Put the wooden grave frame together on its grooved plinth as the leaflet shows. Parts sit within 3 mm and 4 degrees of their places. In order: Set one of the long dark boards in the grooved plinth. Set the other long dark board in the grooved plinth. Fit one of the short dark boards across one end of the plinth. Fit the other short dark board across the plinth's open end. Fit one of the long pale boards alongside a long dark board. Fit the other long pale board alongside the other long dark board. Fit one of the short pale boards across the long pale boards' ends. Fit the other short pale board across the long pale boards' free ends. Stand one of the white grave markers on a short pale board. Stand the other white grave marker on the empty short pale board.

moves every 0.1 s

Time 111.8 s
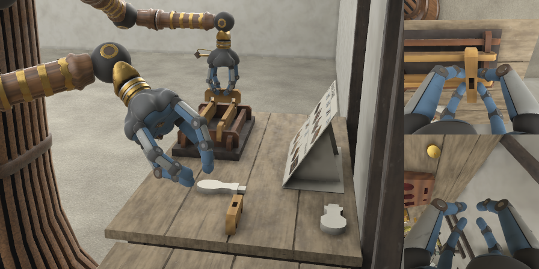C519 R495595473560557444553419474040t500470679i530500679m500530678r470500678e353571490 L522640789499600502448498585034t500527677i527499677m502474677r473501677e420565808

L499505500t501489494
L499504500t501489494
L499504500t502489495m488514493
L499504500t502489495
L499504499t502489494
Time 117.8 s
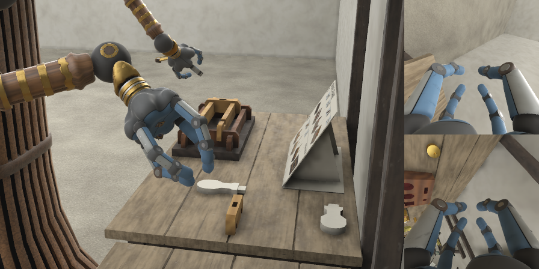C519 R496595473560557444553419474040t500470679i530500679m500530678r470500678e353571490 L492631861544553573438460567051t500535679i536500679m500464679r465500679e398511819

hold
L499500500
B501501502
B506505512
B513512529
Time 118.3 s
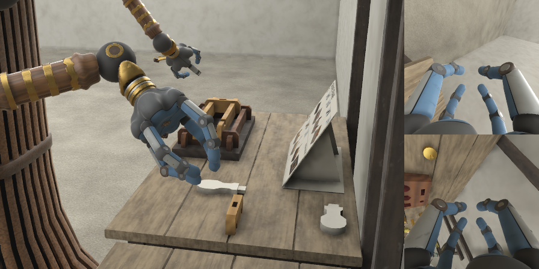C519 R501595477562557446553419475040t500470679i530500679m500530678r470500679e356571491 L488631864542553574436460565051t500535679i536500679m500464679r465500679e397512820

B521519545
B526525556
B529528561
B528527561
L498499500500500499500 B524523555
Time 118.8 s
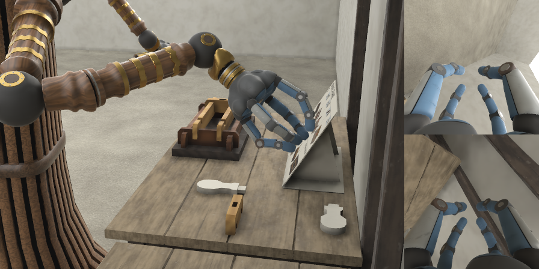C519 R555596524571558460558420487040t500470679i530500679m500530678r470500679e407571503 L456632898524553581423460550051t500535679i536500679m500464679r465500679e378512833

B519518544
B512511528
B504504511
hold
hold
